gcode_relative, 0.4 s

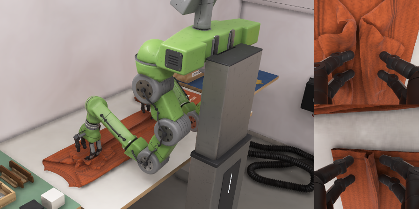R 446 -270 826, 25 0 -97, -97 0 -25, 40, tips 18 -28 146, 18 29 146, -18 29 146, -18 -29 146. L 403 223 837, 26 0 -97, 97 0 26, 40, tips 18 28 147, 18 -28 146, -18 -29 146, -18 28 147. Base. Camera -664 1171 1776, 53 -72 -44, -78 -62 6

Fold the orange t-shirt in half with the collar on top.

T1 G91 G1 X-1.7 Y-0.2 Z0.4 A0.2 B0.3 C-0.1 S40.3
T2 G91 G1 X-1.8 Y-0.1 Z0.5 A-0.1 B0.5 C0.0 S40.0
